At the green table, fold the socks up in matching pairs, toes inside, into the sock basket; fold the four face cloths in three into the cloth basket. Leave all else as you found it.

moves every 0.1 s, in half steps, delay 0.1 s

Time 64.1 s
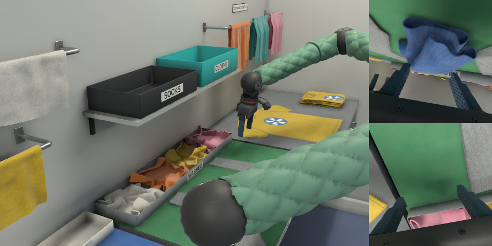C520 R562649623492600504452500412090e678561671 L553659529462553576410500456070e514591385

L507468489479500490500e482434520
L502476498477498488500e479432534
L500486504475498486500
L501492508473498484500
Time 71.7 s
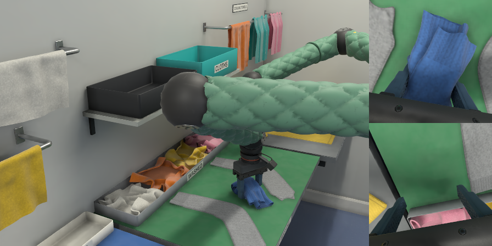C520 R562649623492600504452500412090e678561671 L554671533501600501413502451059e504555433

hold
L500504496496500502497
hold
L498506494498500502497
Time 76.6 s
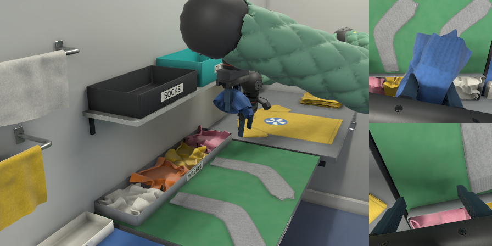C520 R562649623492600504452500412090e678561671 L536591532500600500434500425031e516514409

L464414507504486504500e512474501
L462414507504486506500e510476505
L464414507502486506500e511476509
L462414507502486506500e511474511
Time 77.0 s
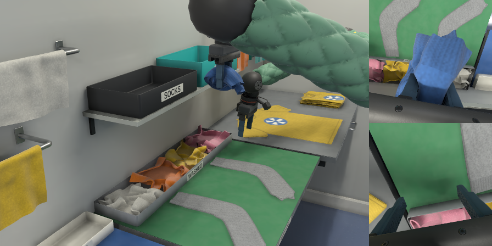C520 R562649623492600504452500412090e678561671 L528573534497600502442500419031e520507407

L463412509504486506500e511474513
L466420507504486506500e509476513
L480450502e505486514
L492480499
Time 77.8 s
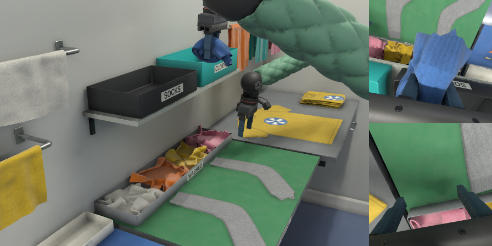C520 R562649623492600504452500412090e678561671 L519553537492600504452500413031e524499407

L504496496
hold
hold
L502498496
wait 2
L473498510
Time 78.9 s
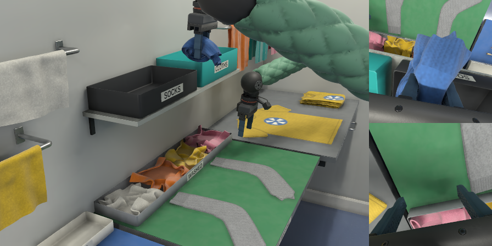C520 R562649623492600504452500412090e678561671 L510554541493600504452500412031e522501412

L432496528e484516553
L432496528e484520555
L432498528500500500500e485520559
L434502525e487520559
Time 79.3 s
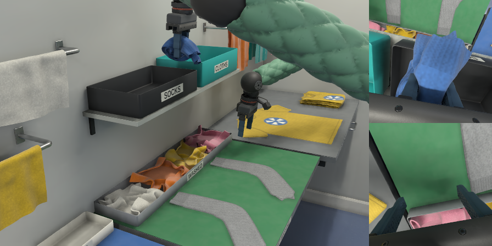C520 R562649623492600504452500412090e678560671 L495554548494600504452500412031e520503420

L438508525500500500500e487522559
L449518520500500498500
L461528517
L473538510498500498500
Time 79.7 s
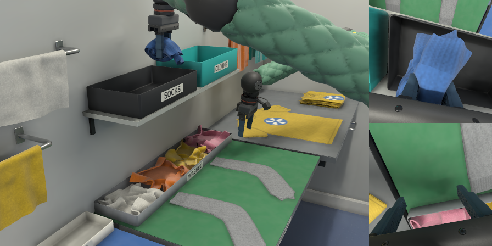C520 R562649623492600504452500412090e678561671 L481556554495600503452500412031e518506429

L479542508498500498500
L488546505498500498500e487530533
L494550500500500498500e488528525
L498552498500500498500
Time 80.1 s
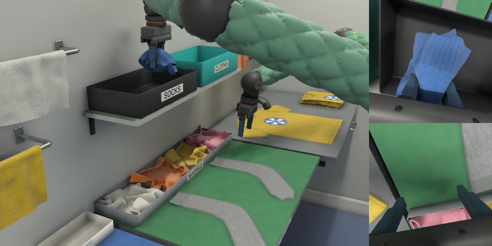C520 R562649623492600504452500412090e678560671 L477565556497600501452500412031e515511433

L500554496500500496500
L502548498
L502546498500500498500
L502536496
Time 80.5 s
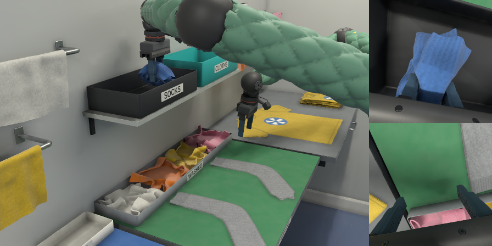C520 R562649623492600504452500412090e678560671 L476577557499600501452500412031e513516433

L502526496e494518523
L502518496500500500500
L502512498
L502508496
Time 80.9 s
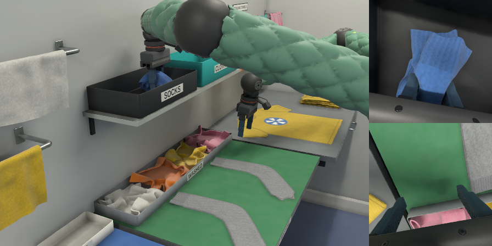C520 R562649623492600504452500412090e678561671 L476584557500600500452500412031e512519434

hold
hold
hold
L502502498498500500540
L502502496498500500540
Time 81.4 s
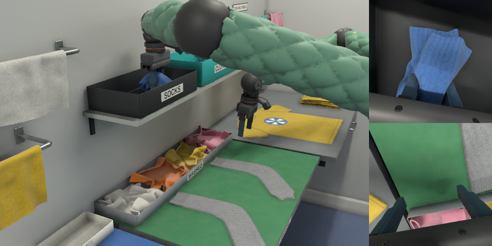C520 R562649623492600504452500412090e678561671 L476584557500600501452501412031e512519434

L502500496500500500540
L500502496500500500540
L500502498500500500534
hold
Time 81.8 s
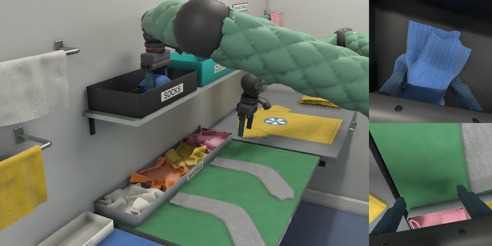C520 R562649623492600504452500412090e678561671 L476585556500600500452500412071e512519434

hold
L502500496
hold
hold
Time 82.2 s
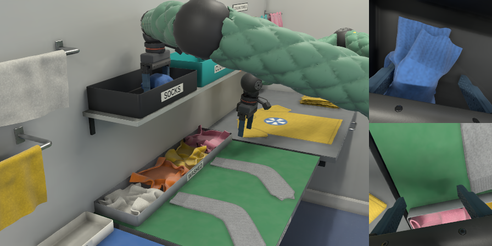C520 R562649623492600504452500412090e678561671 L476585557500600501452501412104e512519434

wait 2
L502476496
L502452496
L502436496e506482522
L504436496e508480523
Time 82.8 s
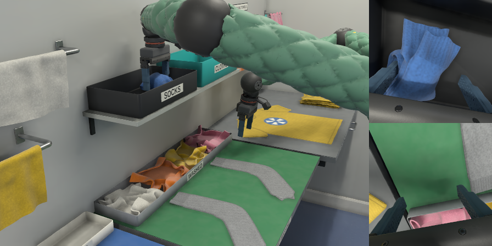C520 R562649623492600504452500412090e678561671 L476579557500600500452500412104e513518434

L506436496e506484524
L507440493e505488518
L515442489502500504500e506484505
L527446486504500506500e508482495
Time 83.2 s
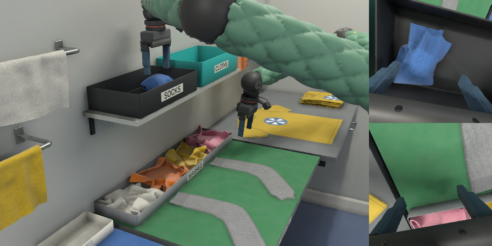C520 R562649623492600504452500412090e678560671 L477566556499600500452500412104e515512434

L541448481505500508500e509480487
L549456480502502506500e509482485
L562472479502506504500e507488483
L575486480502508504500
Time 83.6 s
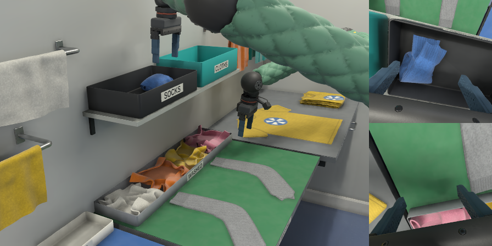C520 R562648623492600504452500412090e678560671 L486557553494600503451500413104e518506427

L585496479500510502500
L588498477500510500500e503496486
L590502477500512500500e503494488
L592502476500512500500e503496490
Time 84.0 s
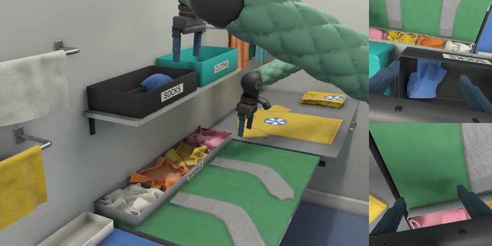C520 R562649623492600504452500412090e678561671 L503556549493600504445499417104e520503420

L594502476500512500500e503496492
L589502479498512500500
L555498485
L522498494500502500500
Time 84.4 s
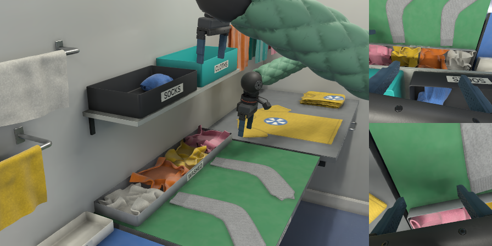C520 R562648623492600504452500412090e678561671 L522557545492600504438498422104e521500416

hold
hold
hold
hold
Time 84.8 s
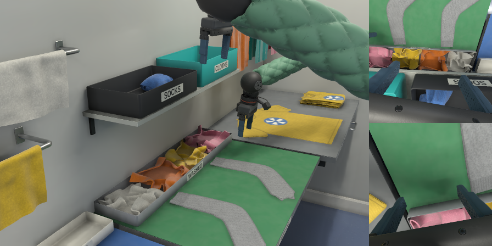C520 R562649623492600504452500412090e678561671 L522557545492600504438498422104e522500416

L502494496
hold
hold
hold
R493500487500500502494 L519534492502508500460
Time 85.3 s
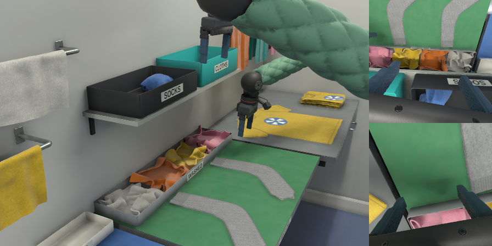C520 R562649623492600504452500412090e678561671 L523557545492600504438498422104e522500415

R484502477502498502500 L541568491504514500460e482534501
R480504474502498502494 L551586488504518500460e480538502
R480502474502498504494 L549582488504518500460e480538504
R480502474502500504494 L553584490504518500478e478540506
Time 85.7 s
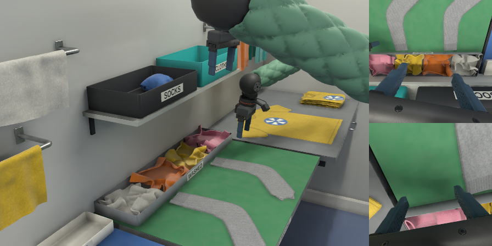C520 R559649620491599505453500412081e674561670 L529569544493600507431500427068e520505414

R482502473502500504494 L553582490504516500500
R482502473502498504494 L551582490504516500500
R482504475502498504494 L551584490506516500500
R480504476502498502494e459502491 L551584490506518500500e481544514
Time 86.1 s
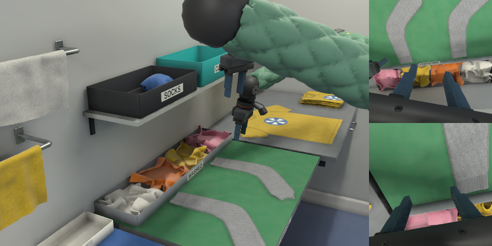C520 R555651615488599507453500412069e669562669 L540587542494599510423501436046e516512415

R480504474502498502494e459502489 L549582488504518500500e481540518
R480502474502498504494e461504489 L551582488504518500500e482542522
R480502476500500504494 L551582490506516500500e482546522
R480504476500500504494 L551582490506516500500
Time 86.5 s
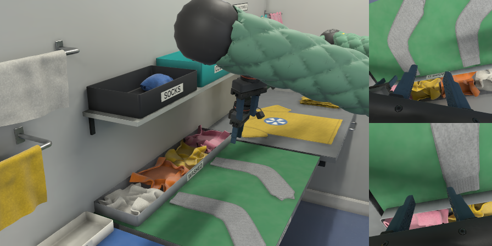C520 R551652610486599508454501411057e662561668 L550605540495599514415503447046e513519417

R480504474502498504494 L551582490504518500500
R482508475502498504495 L549580490504518502500
R482510477502498504500 L545576490506516503500e484548527
R482512479502500504500 L545574488508516505500e486548525
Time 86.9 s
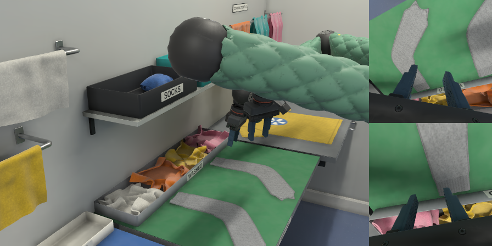C520 R546654605484598509455500411046e657563666 L560622539497598518409505458046e509529422

R482512477502500504500 L545572490508516505500e486550527
R482512477504500504500 L545572488506516505500e486556529
R482514479504498504500 L545572490506516505500e486560529
R482514479502498506500 L543572490508514503500e490564529
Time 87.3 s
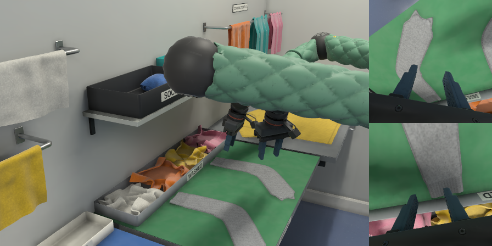C520 R542657601481598510455501411046e651565664 L570639537496597523405503469046e507538428

R482514477 L545574490508514503500
R484514479502500504500 L543570490506514505500
R484514481502500504500 L539564491506514505500
R489518487 L529556492504510504500e495554518
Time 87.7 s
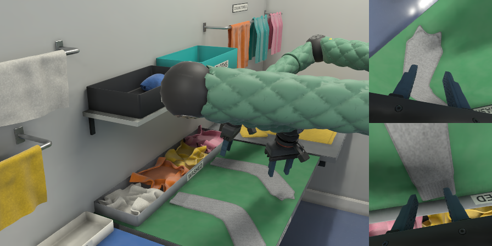C520 R539661597478597512456501410046e646567662 L578654536495596528402501479046e504551434

R493522493502498502500 L518544495e497540512
R498524496 L512536495e499532510
R500524496 L508532495
R498518498e485510493 L504522498
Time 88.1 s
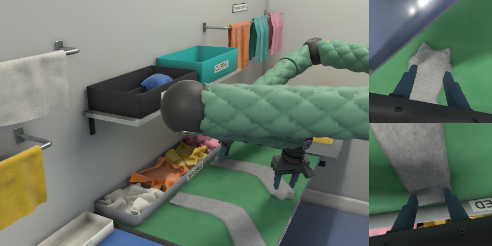C520 R537666596477597513457502410046e643570661 L583665534495595530401500483046e504561438

R500516496 L504518498
R500512496 L502514498
R502512498 L500512498
L500506498
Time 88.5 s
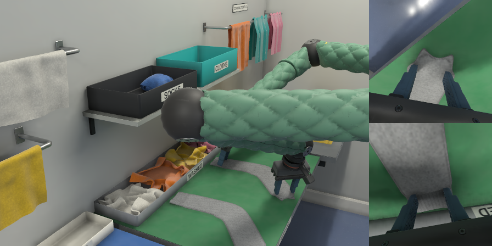C520 R536670595477596513457502410046e642571661 L583669534495595530401500483046e504565439

hold
hold
R502506498500502500497 L500502498500502500497
hold
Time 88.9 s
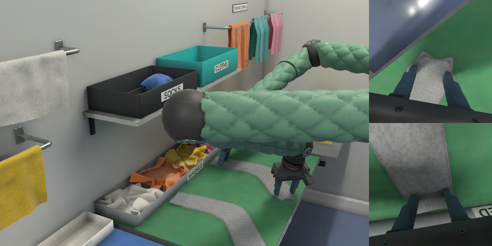C520 R536670595476596512457501410046e642572661 L583670535495595530401500484046e504566439

L500502498500500500500
R502506500502500498497 L500502498500500500496
hold
R502506500500500500497 L502502498500500500497
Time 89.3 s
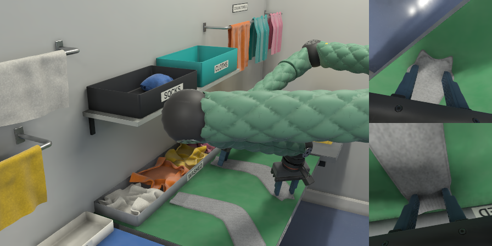C520 R536670595477596513456501410041e642572661 L583670534495595531401500484043e504566439

R502506500500500500500
R502506502502500500497 L502502498500500500497
hold
R502506502500500498497 L502502498500500500497
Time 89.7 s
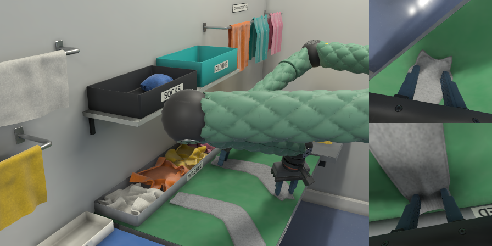C520 R536670595476596513456501410036e642572661 L583670534495595531401500484038e504566439

hold
R502506502502500500497 L502502498500500500497
R502506500502500500500
R502506500502500500497 L502502498500500500497
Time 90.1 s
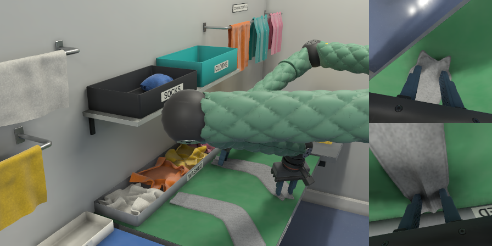C520 R536670595477596512457501410032e642572661 L583670534495595531401500484033e504566439

hold
R502506502500500500497 L502502498500500500497
hold
R504506502502500498497 L502502498500500500497
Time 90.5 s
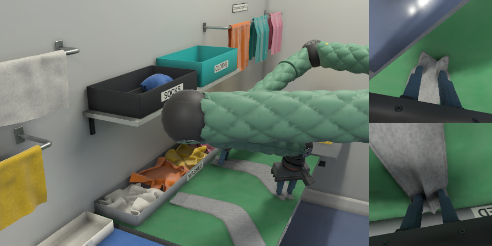C520 R536670595476596512457501410027e642572661 L583670534495595531401500484028e504566439

hold
R502506500500502500497 L502502498500500500497
R502506500500502500500
R502506500502500500497 L502502498500500500497
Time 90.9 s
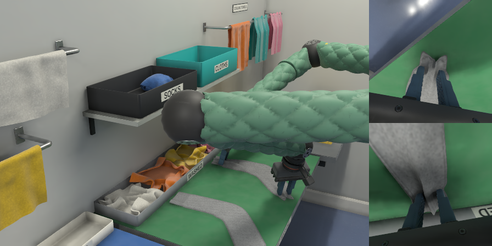C520 R536670595477596512456501410023e642572661 L583670534495595531401500484023e504566439

hold
R502506500500500500497 L502502498500500500497
hold
R504506502500500498497 L502502498500500500497
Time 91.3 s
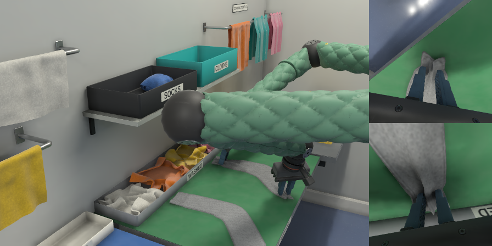C520 R536670595476596512456501410018e642572661 L583670534495595531401500484018e504566439

hold
R502506500502500500497 L502502498500500500497
hold
R502506500500500500497 L502502498498500500497
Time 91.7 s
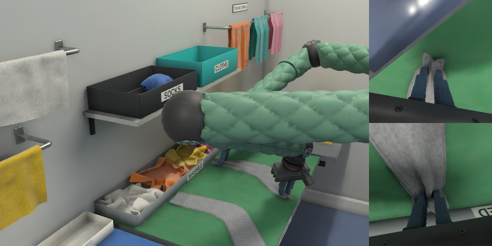C520 R536670595476596512457501410014e642572661 L583670534495595531401500484013e504566438

hold
R504506502502500498497 L502502498500500500497
hold
R502506500500502500497 L500502498500500500497
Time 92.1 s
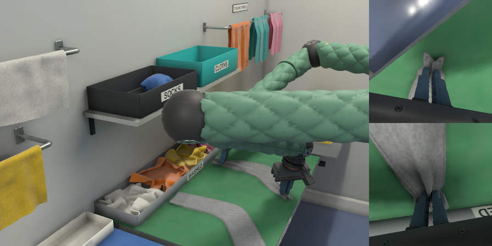C520 R536670595477596512457501410008e642572661 L583670534495595531401500484006e504566439

hold
R502506500500500500500
R502506500
hold
L502502500500500500508
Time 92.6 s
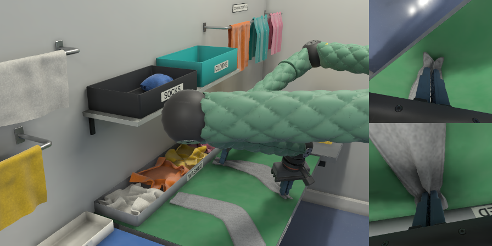C520 R536670595476596512456501410003e643572661 L583670534495595531401500484004e504566439

hold
hold
L502502498500500500508
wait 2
R502492500502500500497 L502490498496500498504
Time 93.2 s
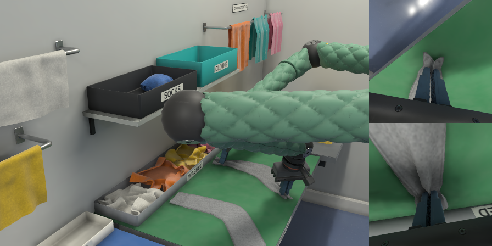C520 R536670595477596512456501410003e643572661 L583670534495595530401500484005e504566439

R502478498 L500476498492500499500
R502468496500500500500e494484497 L500466496492500499500e503456510
R502462496500500500504 L502462494492500499500
R499460492 L501462492490500499500
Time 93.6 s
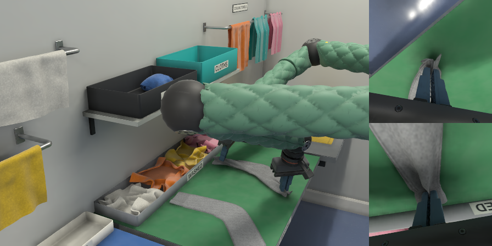C520 R536666595477596513456501410002e643570661 L583665534496597526401500484004e504561440

R499460488 L499464490488500497500
R494458480 L494460480486500497500
R492452471 L492454471484500495500
R489448463e469480487 L489450463480500496500e507438481
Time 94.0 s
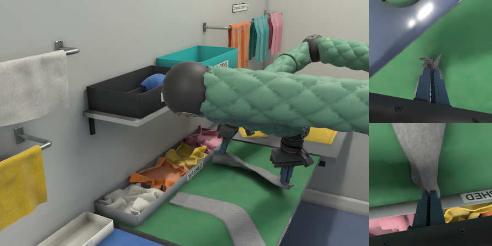C520 R535658593477596513457501410002e642566661 L582657531497599517401500484004e505551441

R491446461e469476485 L489450459478500496500e509440483
R491448459e468480483 L489450459478500496500e508448477
R489448459e466484483 L489450459479500494500e510456471
R488450457e464484481 L486450457479500494500e509462467
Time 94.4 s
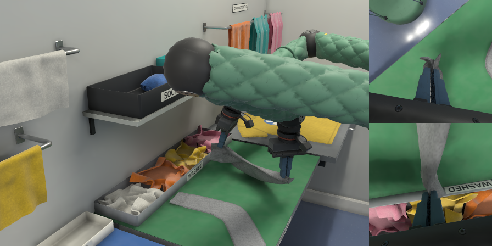C520 R533647584477596513457501410002e638561658 L580647523501600502401501484004e507538437

R486454455e462486479 L484456455482500495500
R481468443e449492470 L481468443486500497500
R477480436e443498467 L477480434488502497500
R474488426e434504459 L474488426490500497500
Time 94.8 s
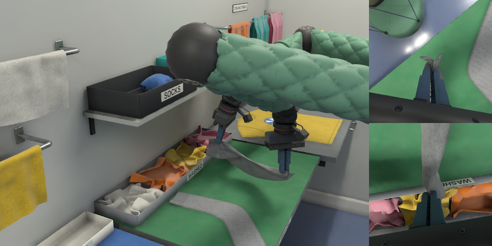C520 R529640574477596513457501410002e630556654 L576640513504599490401503484004e508531428

R474486426e436502459 L472488426492500499500
R476494424e436508457 L474494422492500499500
R476492428e438510455 L474492426494500498500
R476494430e438508451 L474494430494500498500
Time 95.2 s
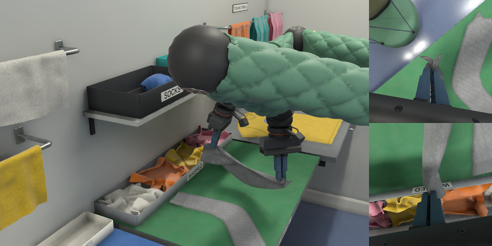C520 R523638559477596513456502410002e618555646 L570638497506599484401504484004e510530410

R477498438e446508456 L475496438494500498500
R480506453 L480506453494500498500
R486514471 L486514471e501540460
R488522481 L488522481e497562460
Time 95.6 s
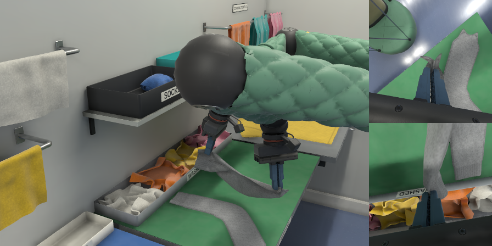C520 R518638547477596513456502410002e607556638 L564638486508598481401505484004e514531393

R487522485 L487524483502500502500
R482522479 L482524479506500503500
R480522474 L480522474508500503500
R475520470 L477522470510500505500e522548430
